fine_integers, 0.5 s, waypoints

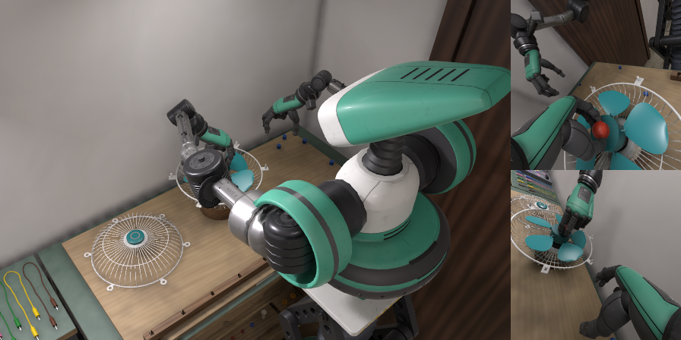R 527 -244 233, 0 1 -100, 77 64 1, 76, tips 15 1 124, 24 92 125, 6 92 125, -10 40 66, -21 39 60. L 546 -6 201, 0 0 -100, 42 91 0, 24, tips 15 -24 124, 24 -64 126, 7 -62 125, -10 -42 56, -22 -42 51. Base. Camera -349 637 1159, 56 -49 -67, -64 -77 4
52712,-24389,23276,-13348,-28380,-163,7618,1455,102,12430,2418,9237,12527,631,9203,12531,-969,4043,6610,-2141,3916,5964,54591,-567,20061,-6779,-30667,-39,2351,1521,-2448,12405,2434,-6447,12558,656,-6152,12470,-994,-4218,5617,-2177,-4161,5083,0,0,0

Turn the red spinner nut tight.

52612,-24299,23276,-13352,-28387,-161,7686,1463,28,12430,2416,9255,12525,628,9221,12532,-975,4053,6531,-2105,3923,5914,54556,-439,20201,-5731,-30882,-63,969,1519,-2600,12356,2388,-6352,12509,650,-6111,12428,-1023,-4175,5637,-2124,-4126,5091,12,41,3
